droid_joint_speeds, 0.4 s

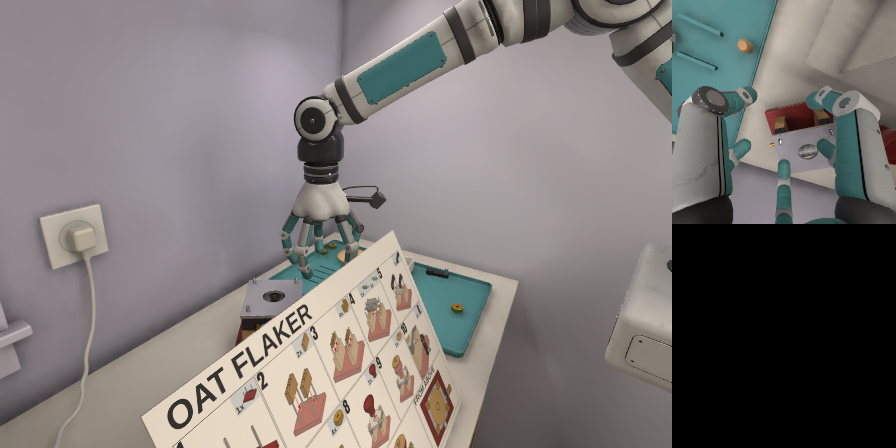R joints -27 38 84 -1 61 -43, 599 272 952, -3 -3 -100, 34 94 -4, 96, tips 0 -61 147, 51 -17 147, 31 43 147, -31 43 147, -50 -16 147. Torso joints 661. Base. Camera 166 722 1259, 62 -70 -36, -73 -68 4

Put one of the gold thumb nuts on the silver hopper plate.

[0.12, -0.26, 0.44, -0.01, -0.20, -0.58, 0.60, 0.000, 0.029, 0.000, -0.032, 0.011, 0.000, -0.020, -0.029, 0.000, 0.020, -0.029, 0.000, 0.033, 0.012, 0.000, 0.000, 0.000, 0.000, 0.000]
